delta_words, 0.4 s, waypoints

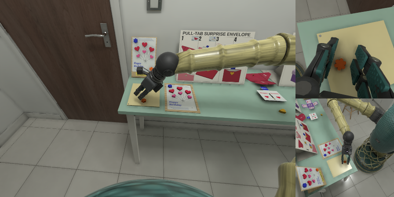R -31 413 486, -44 84 32, 57 0 82, 36. Camera 476, 0 68 73, 100 0 0

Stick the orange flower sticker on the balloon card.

R right 1 down 25 ccw 1
